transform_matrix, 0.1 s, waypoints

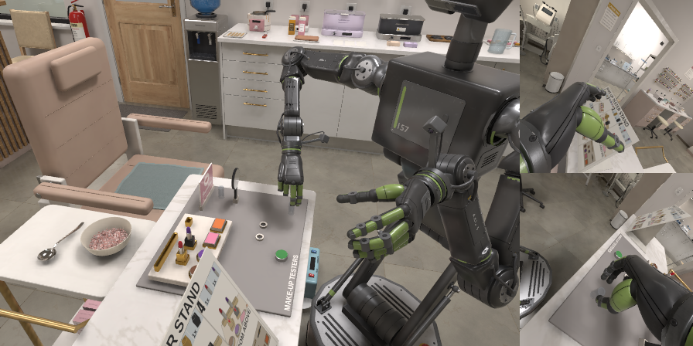R 290 -230 74, 2 4 -100, 58 82 4, 32, tips 15 23 124, 24 70 125, 6 70 125, -10 40 66, -21 39 59. L 506 151 380, 79 -54 -29, -60 -78 -17, 96, tips 15 12 123, 21 -106 124, 4 -106 125, -13 -107 122, -28 -104 102. Base. Camera 860 415 738, -47 -69 -56, -84 55 2
right matrix: -0.817 0.576 0.015 0.290 0.576 0.816 0.040 -0.230 0.011 0.041 -0.999 0.074; gripper: 0.032; thumb: 0.015 0.023 0.124; index: 0.024 0.070 0.125; middle: 0.006 0.070 0.125; ring: -0.010 0.040 0.066; little: -0.021 0.039 0.059
left matrix: 0.134 -0.599 0.790 0.506 -0.305 -0.783 -0.542 0.151 0.943 -0.168 -0.287 0.380; gripper: 0.096; thumb: 0.015 0.012 0.123; index: 0.021 -0.106 0.124; middle: 0.004 -0.106 0.125; ring: -0.013 -0.107 0.122; little: -0.028 -0.104 0.102
base: 0.000 0.000 0.000

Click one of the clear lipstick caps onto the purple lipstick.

right matrix: -0.814 0.581 0.016 0.290 0.581 0.812 0.044 -0.232 0.012 0.045 -0.999 0.066; gripper: 0.031; ring: -0.010 0.040 0.065; little: -0.022 0.039 0.059
left matrix: 0.133 -0.599 0.790 0.506 -0.304 -0.783 -0.542 0.151 0.943 -0.168 -0.286 0.379
